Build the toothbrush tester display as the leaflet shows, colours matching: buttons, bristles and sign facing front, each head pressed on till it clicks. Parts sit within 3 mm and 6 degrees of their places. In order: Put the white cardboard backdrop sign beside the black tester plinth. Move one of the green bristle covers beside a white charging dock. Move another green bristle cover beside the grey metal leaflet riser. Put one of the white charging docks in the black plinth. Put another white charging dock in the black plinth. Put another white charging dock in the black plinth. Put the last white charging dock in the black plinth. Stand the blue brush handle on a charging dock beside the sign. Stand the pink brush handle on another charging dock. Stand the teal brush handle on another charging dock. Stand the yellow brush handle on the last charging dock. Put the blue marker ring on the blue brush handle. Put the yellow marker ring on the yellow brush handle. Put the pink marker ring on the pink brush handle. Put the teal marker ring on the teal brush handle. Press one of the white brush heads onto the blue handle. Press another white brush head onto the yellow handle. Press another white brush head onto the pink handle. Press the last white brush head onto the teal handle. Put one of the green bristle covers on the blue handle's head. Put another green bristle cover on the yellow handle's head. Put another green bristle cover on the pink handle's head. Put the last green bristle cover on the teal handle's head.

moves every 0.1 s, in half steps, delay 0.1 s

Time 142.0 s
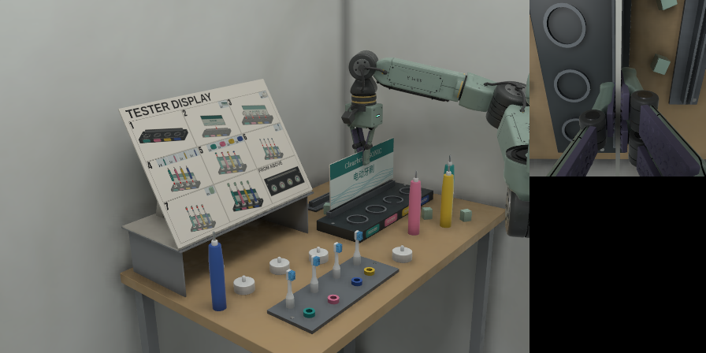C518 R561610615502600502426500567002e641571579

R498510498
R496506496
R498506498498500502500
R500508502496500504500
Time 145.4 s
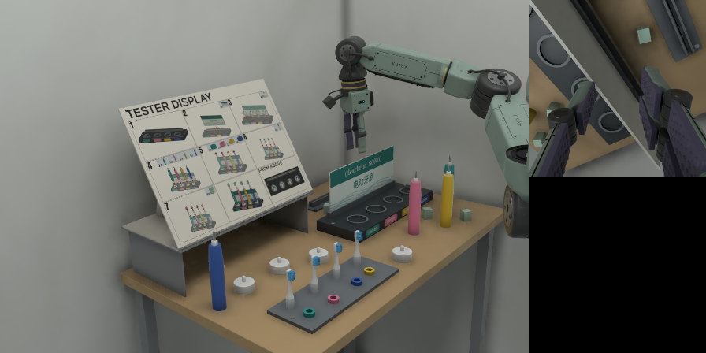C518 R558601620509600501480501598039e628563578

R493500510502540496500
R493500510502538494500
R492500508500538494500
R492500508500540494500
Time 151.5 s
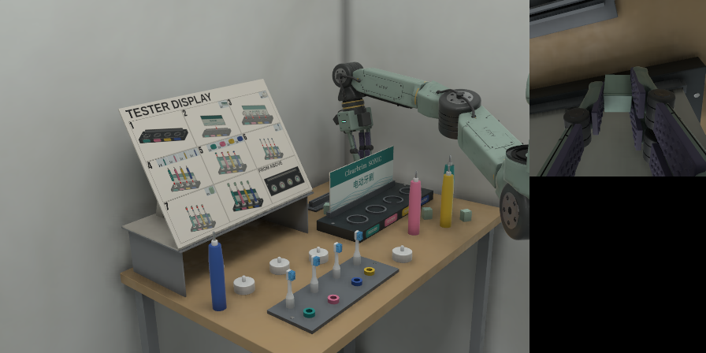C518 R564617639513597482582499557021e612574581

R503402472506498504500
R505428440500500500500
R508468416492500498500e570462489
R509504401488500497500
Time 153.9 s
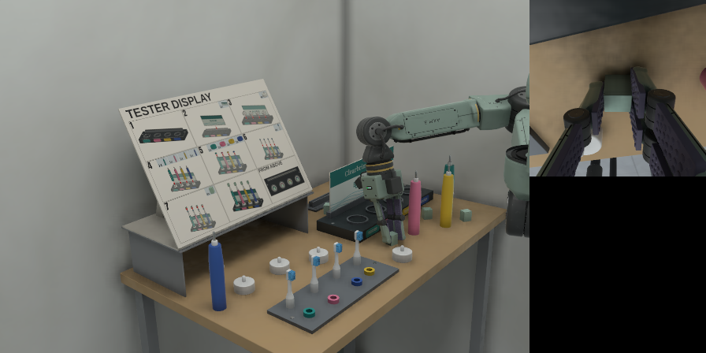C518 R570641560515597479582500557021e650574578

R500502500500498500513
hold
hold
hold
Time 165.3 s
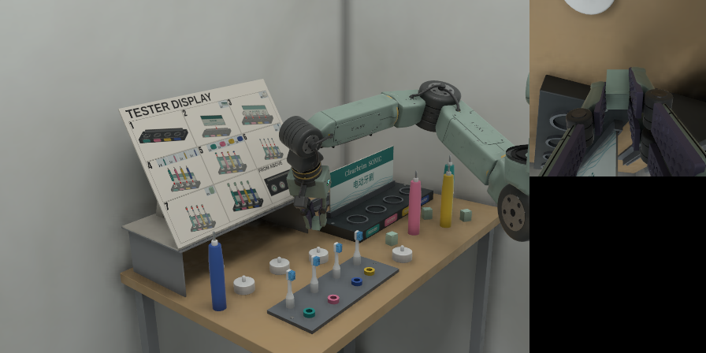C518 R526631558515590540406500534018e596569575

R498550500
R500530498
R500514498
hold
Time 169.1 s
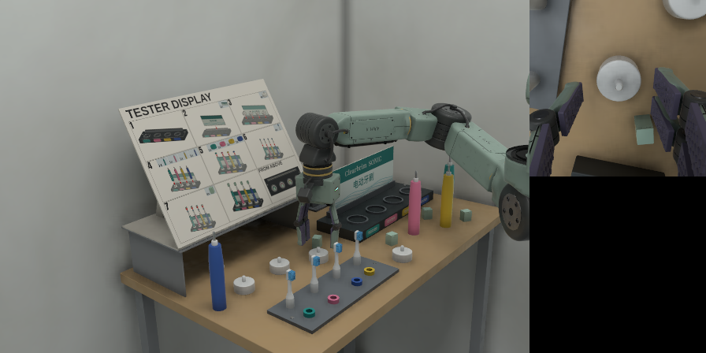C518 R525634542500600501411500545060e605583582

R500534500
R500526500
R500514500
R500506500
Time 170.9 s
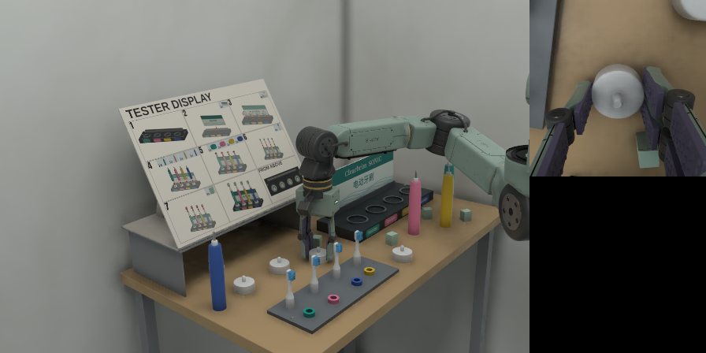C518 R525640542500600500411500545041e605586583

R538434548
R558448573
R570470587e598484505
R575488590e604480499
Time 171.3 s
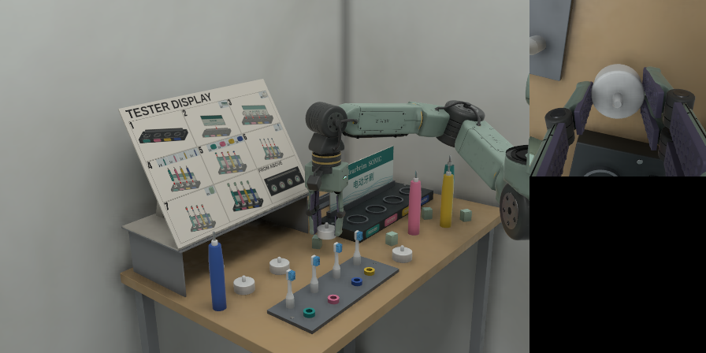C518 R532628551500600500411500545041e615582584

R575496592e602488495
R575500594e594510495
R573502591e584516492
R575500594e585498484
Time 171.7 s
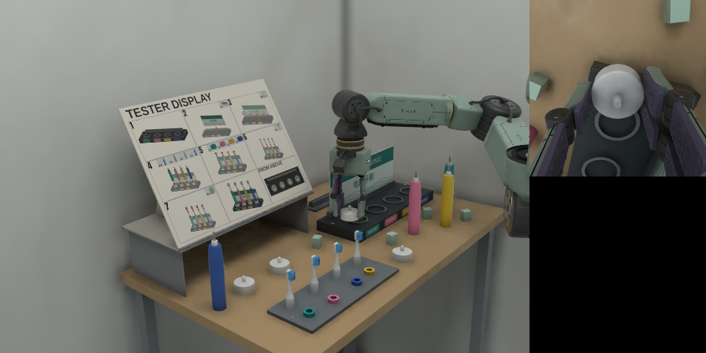C518 R550626572500600499411500545041e641582583

R575500590e579480476
R575500592e571488476
R573500593
R575500592
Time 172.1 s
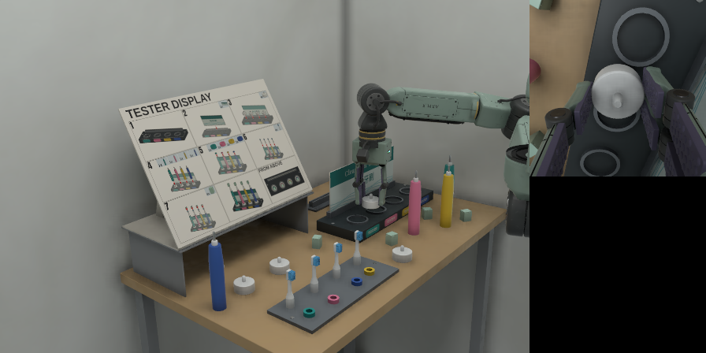C518 R564626588500600499411500545041e652580579

R575500592
R575500590
R575500592e533492482
R570504589e527478481
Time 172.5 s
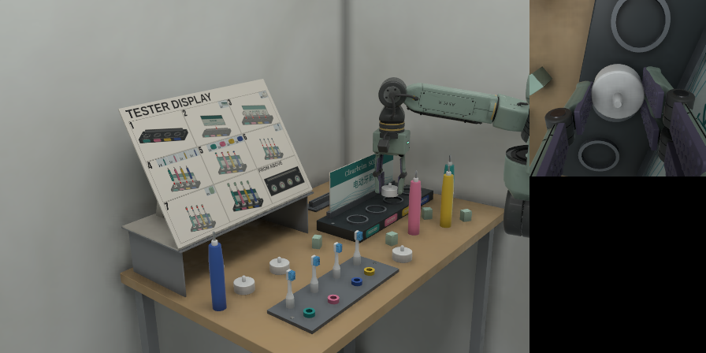C518 R581627610500600499411500545041e664582575

R566506583e519486487
R553512565
R534520544
R517522523
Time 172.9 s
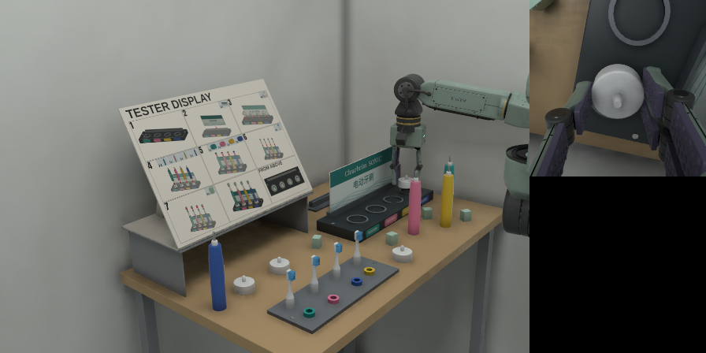C518 R593628624500600499411500545041e666581573

hold
R500502502
hold
hold
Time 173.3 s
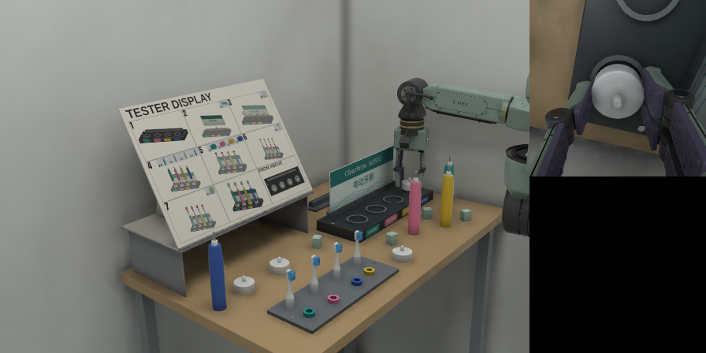C518 R595631627500600500411500545041e667582573

R498506498
R498514498
R500518500
R500516500
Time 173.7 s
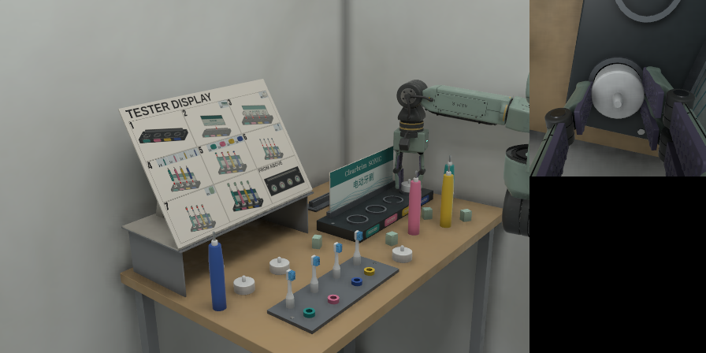C518 R595632627500600500411500545041e667583573

R500510500
R500504500
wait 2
R500504500500500500518
hold
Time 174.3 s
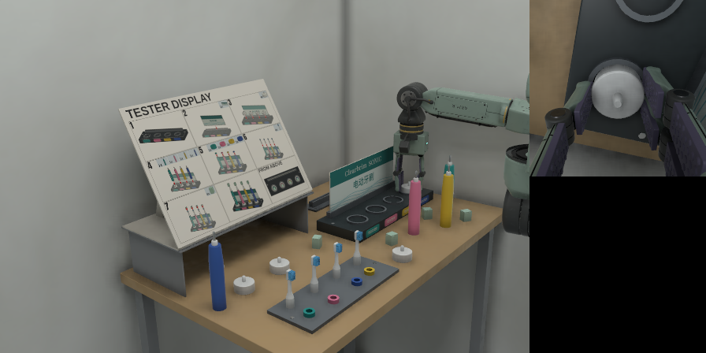C518 R595634627500600500411500545041e667584573

hold
hold
hold
hold
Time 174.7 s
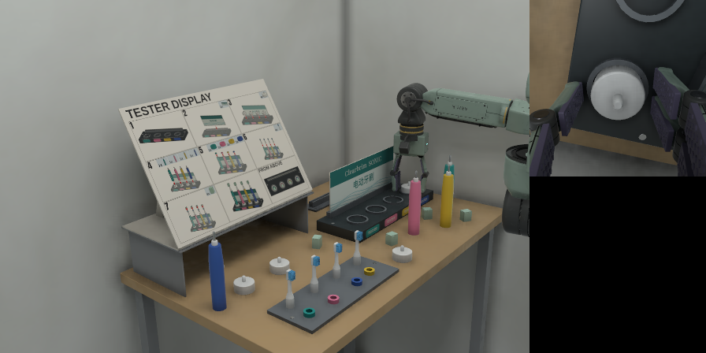C518 R595634627500600500411500545060e667584573

R500488500
R500468500
R496440492
R489418479
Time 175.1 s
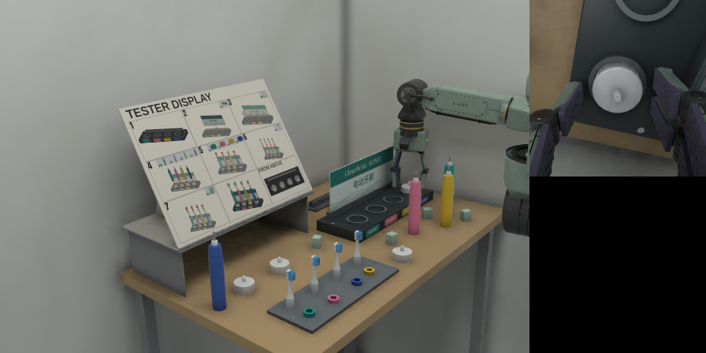C518 R595630627500600500411500545060e667583573

R476418455498496502500
R462442428496494502500
R451466406494492502500
R447486398494492502500
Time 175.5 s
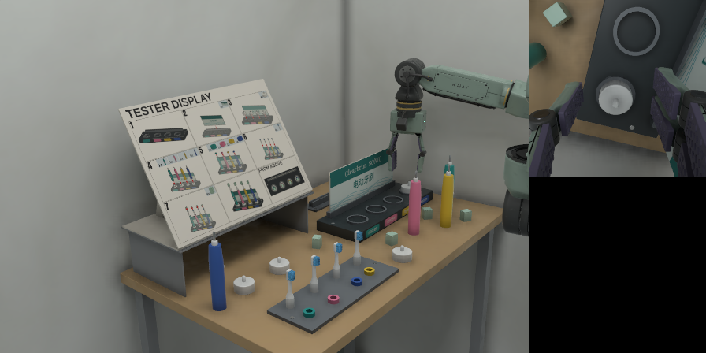C518 R588615613499600498409500542060e666574572

R445498397492492502500
R445502397492492502500
R443502395492492502500
R445500395492492502500e476490507
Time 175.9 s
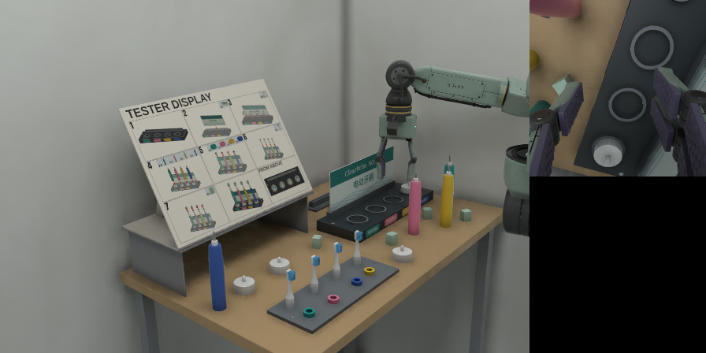C518 R578615595498600495407500537060e664573572

R443500393490492502500e468486510
R445500395490492502500
R445500395492492504500
R447500392492492504500
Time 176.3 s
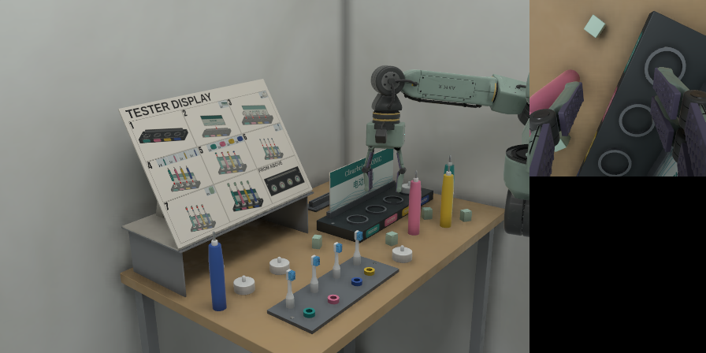C518 R566615573497599490405500532060e658571574

R461500390492490502500
R480500385490490502500
R515506397490490502500e508500498
R556518419490490502500
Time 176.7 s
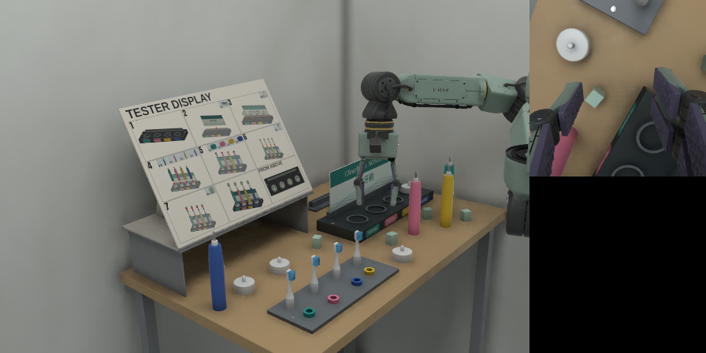C518 R560615550496599485403500526060e650569576

R572538448492492502500
R559566469
R531574486496498500500
R512558495
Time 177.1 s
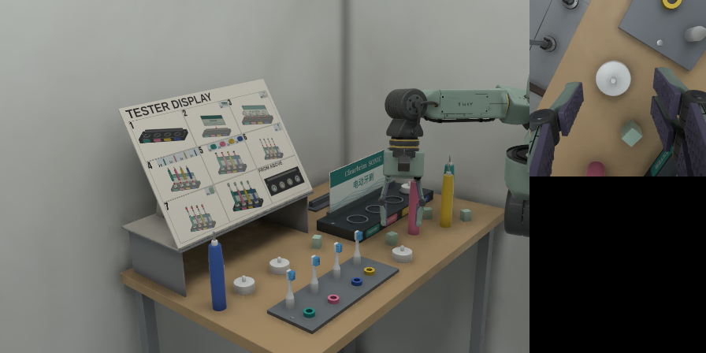C518 R571625540495598481402499521060e660575574

R504534500
hold
R500504500
hold
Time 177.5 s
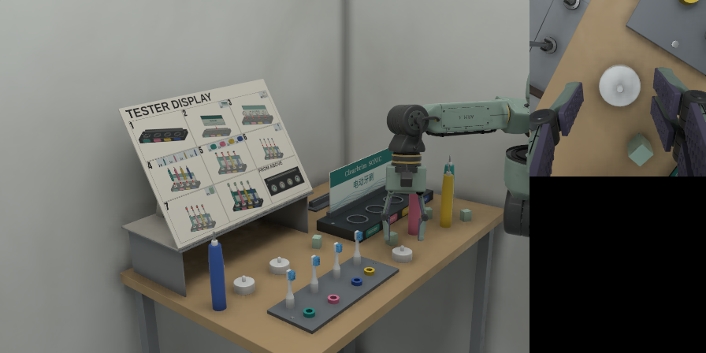C518 R572631540496598480402500521060e662579575

hold
R498524500
R496546502
R498550502
R500536500e502510502
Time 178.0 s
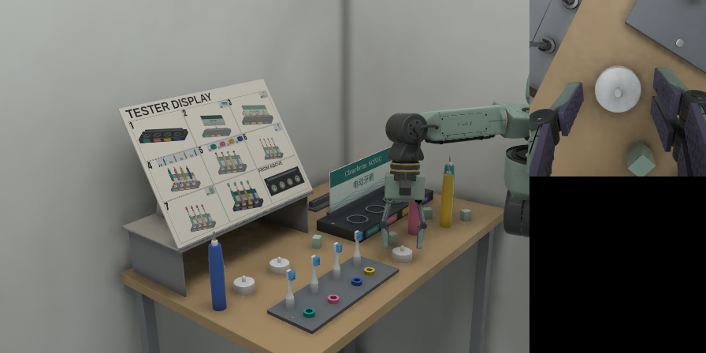C518 R572637540496598480402500521060e662581576

R500520498e504500500
R500506500
hold
hold
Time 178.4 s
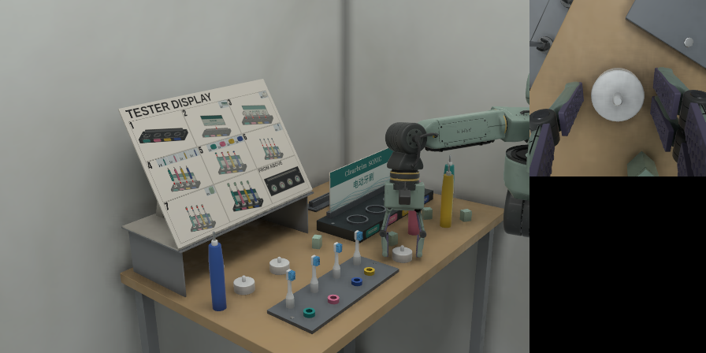C518 R572640540496598480402500521060e662582576

R500500500500500500460
R500500500500500500460
R500500500500500500460
R500500500500500500460
R500500500500500500460
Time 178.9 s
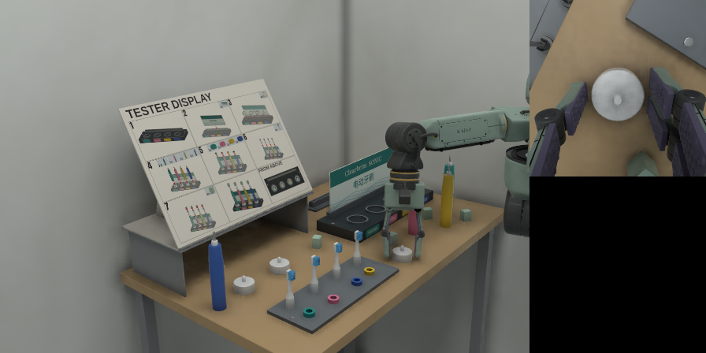C518 R572640540496598480402500521049e662582576

R500500500500500500460
R500500500500500500490
R500500500500500500490
R500496502500500500490
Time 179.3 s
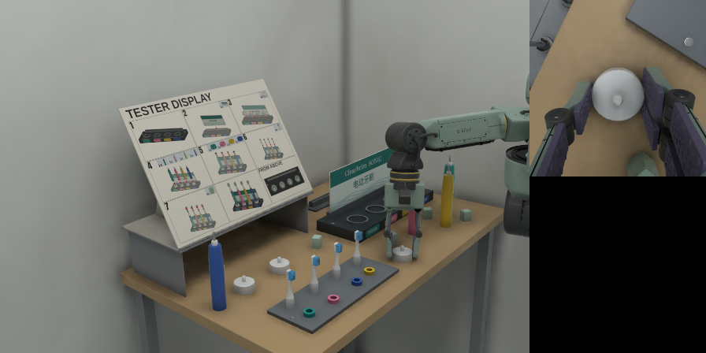C518 R572640540496598480402500521042e662582576

R496478504
R491458512500502500500
R472454537500504500500
R455464562500508500500
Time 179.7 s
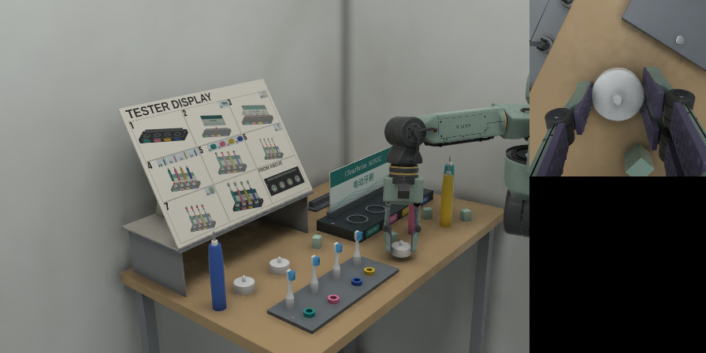C518 R571636541495598480402500521042e661581576

R456476584498510500500
R471486596500510500500
R493490604502510500500
R511492604502512502500
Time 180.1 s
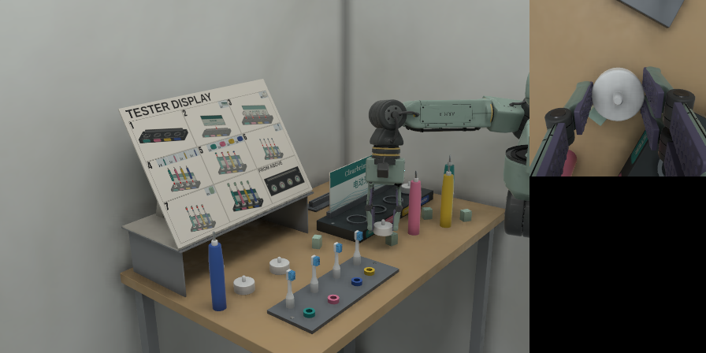C518 R563630557494598479404500527042e656580578

R527494603502512502500
R535494600502510500500
R537492598502510498500
R539492600502510500500e518498491
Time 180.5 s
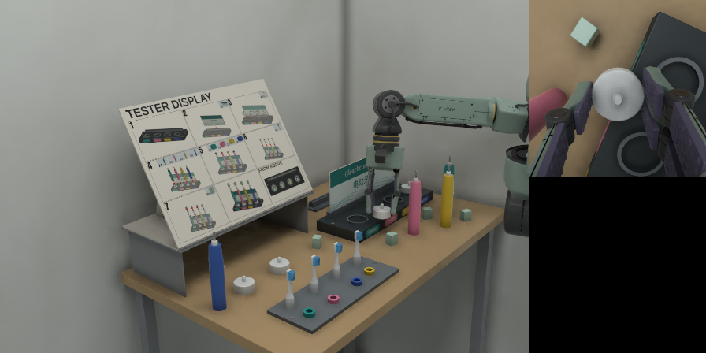C518 R568629578492598480406500535042e661582576

R541492600500510500500
R541494596500510500500
R536498588502510500500
R532504581502508498500
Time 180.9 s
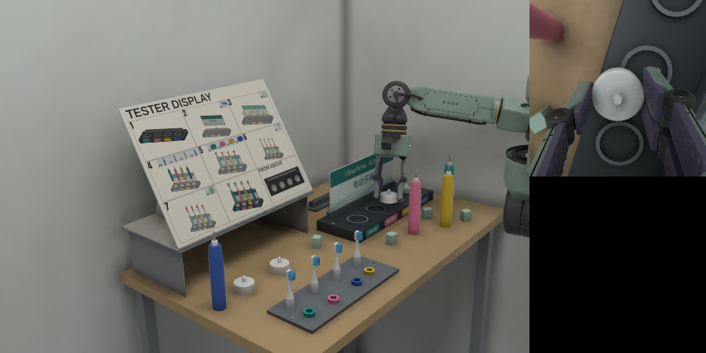C518 R576627598491597480409500541042e663583575

R521514555502506498500
R512520533
R505514514
hold
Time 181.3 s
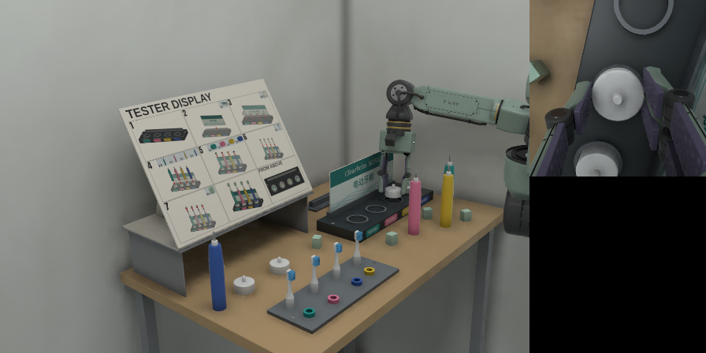C518 R581630611491598481411500545042e663585576

R500500498
hold
R500502500
R498506500
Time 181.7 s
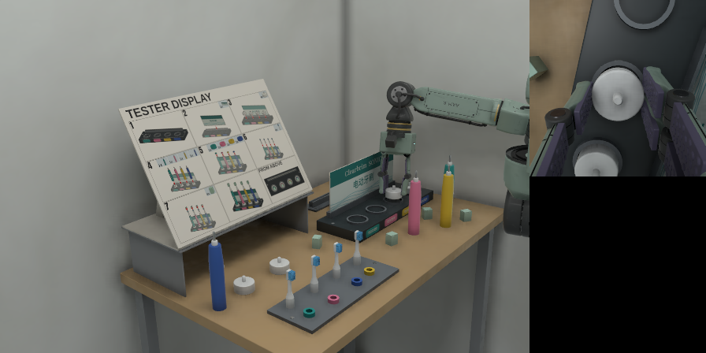C518 R581630611491598481411500545042e663585576

R498514500
R500518500
R500516500
R500510500
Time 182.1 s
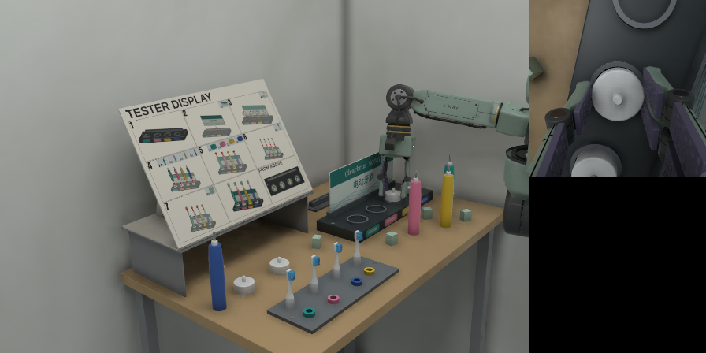C518 R581632611491598481411500545042e663586576

hold
R500504500500500500500
hold
R500504500500500500518
hold
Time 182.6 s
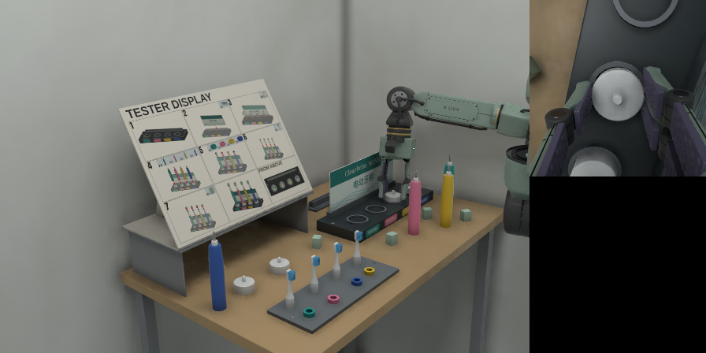C518 R581633611490598482411499545042e663586576

hold
hold
hold
hold
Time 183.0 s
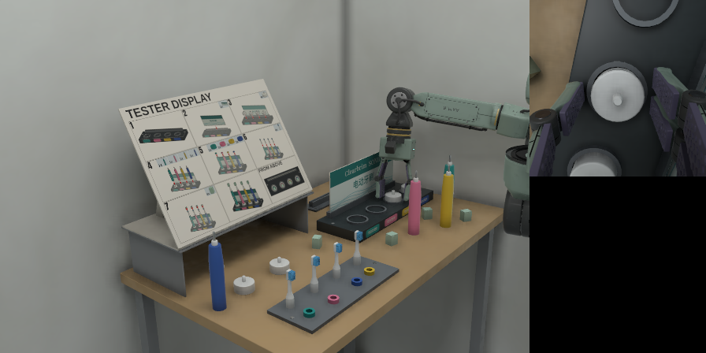C518 R581634611490598482411500545060e663587576

R500496500
R500478500
R498460494
R487450475502492500500
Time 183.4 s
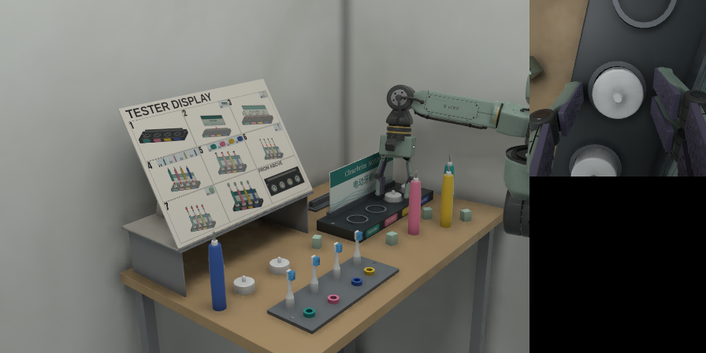C518 R581631611490598482411500545060e663586576

R469452449502484500500
R454470424504476498500
R446490411506472498500
R443502403506470498500
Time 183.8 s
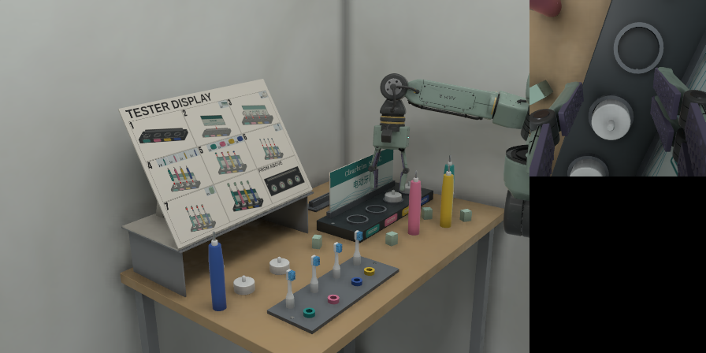C518 R574623599493598483406499534060e661581576

R443504403504472498500e464482510
R441504403504472500500
R439504403504470500500
R435504405504468500500
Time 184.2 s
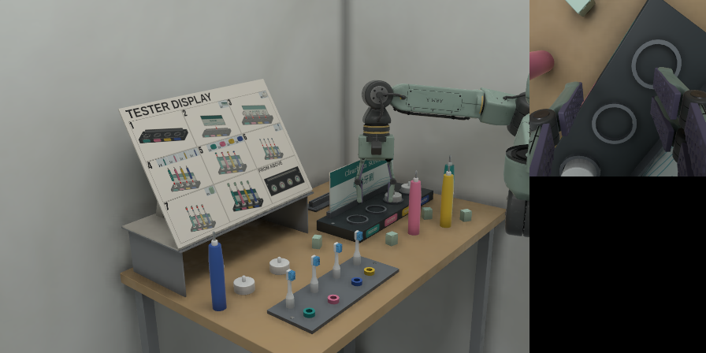C518 R562624580498599487401500514060e653578578

R429504409504470500500
R424504414506470500500
R420504420506470502500
R414504424504468502500
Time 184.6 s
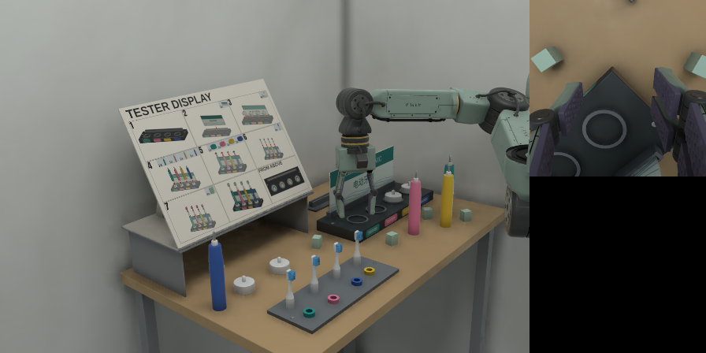C518 R547625561501600491400500492060e638575581

R410504428504470502500
R407504433506470502500
R407504435506470504500
R407504437504470504500
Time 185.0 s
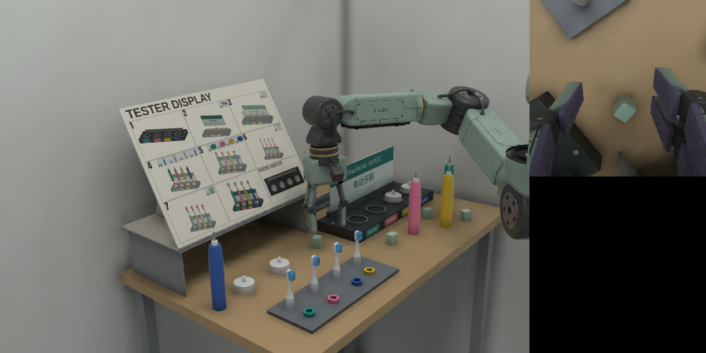C518 R528626547502600495405501470060e614573581

R407506437504470504500
R411508440504472504500
R421512448504476504500
R444520465504484504500
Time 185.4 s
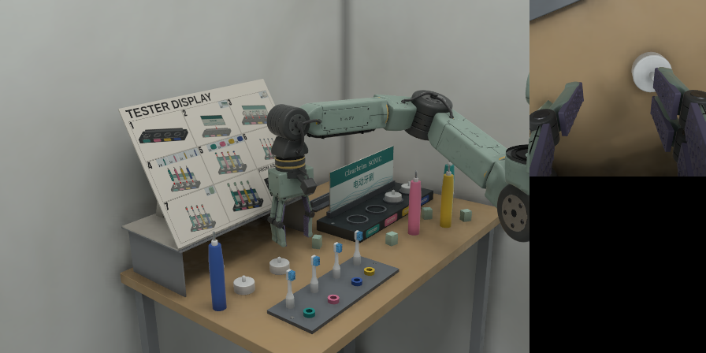C518 R509627534502600498413501451060e592574576

R467524480502490504500
R486516493
R496506500
hold
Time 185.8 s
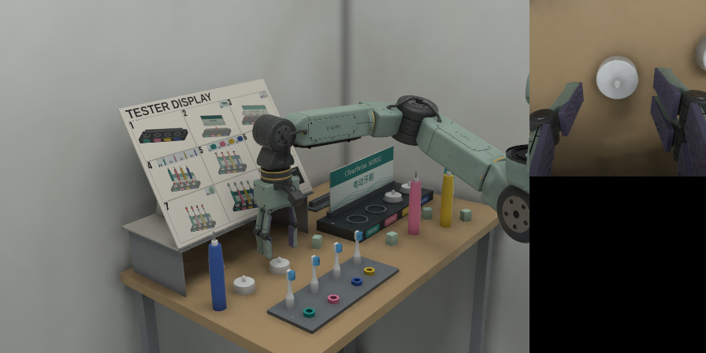C518 R503631530500600500416500446060e583576572

hold
R500524502
R500546502
R500552502
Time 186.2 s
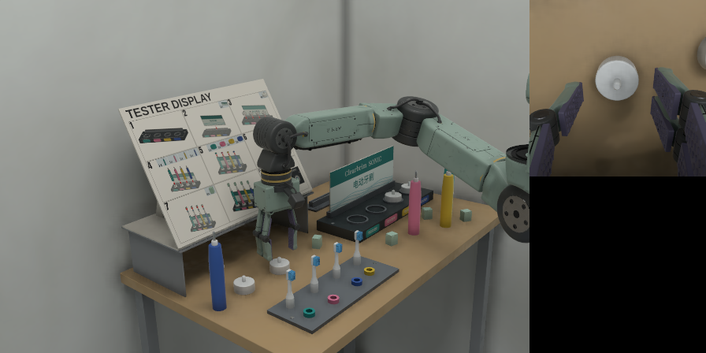C518 R503634530500600500416500446060e583576573

R498538502
R500520500
hold
hold
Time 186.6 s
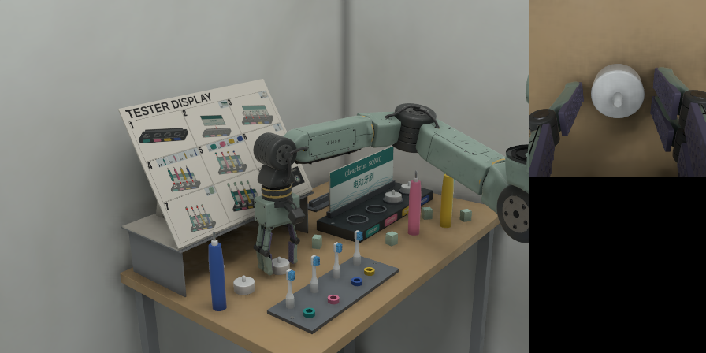C518 R503641531500600500416500446060e583580574

hold
R500500500500500500460
R500500500500500500460
R500500500500500500460
R500500500500500500460
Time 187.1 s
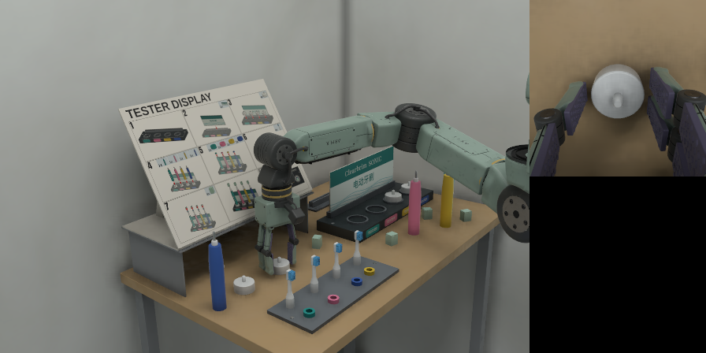C518 R503641531500600500416500446049e583580574

R500500500500500500460
R500500500500500500490
R500500500500500500490
R500500500500500500490
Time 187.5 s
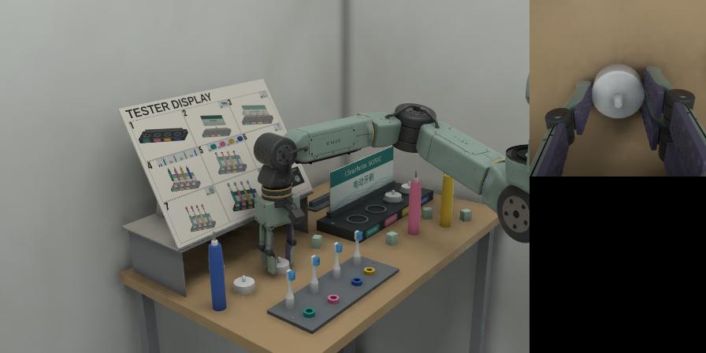C518 R503640531500600500416500446041e583580574

R502488504e506488500
R508466508
R523452525
R546456548
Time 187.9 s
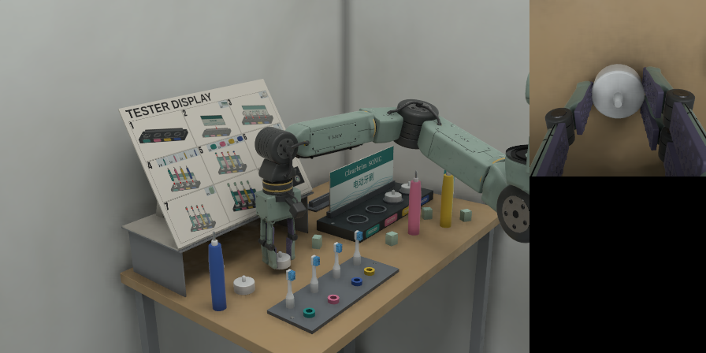C518 R504636532500600500416499446041e584578574

R565468569
R574482576
R576490580
R576494576
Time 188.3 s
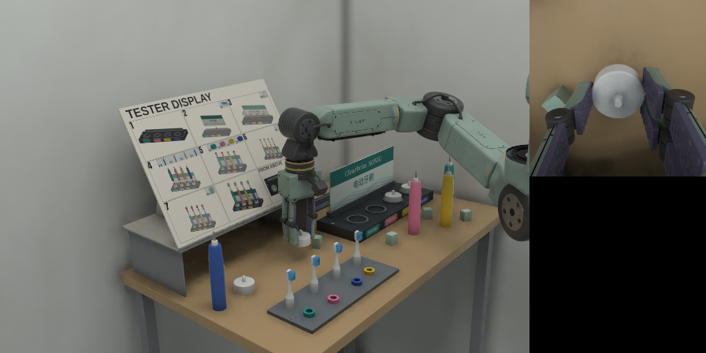C518 R517630545499600500416499446041e599575579

R576494578
R574494576
R576494578
R576494578
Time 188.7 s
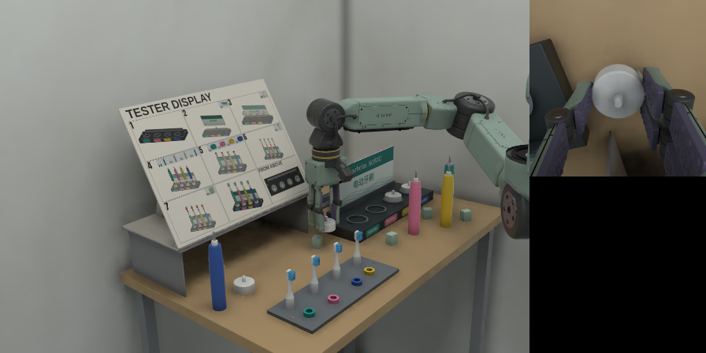C518 R533629561499600500416499446041e618577583

R576492578
R576492576
R576494578
R576494578
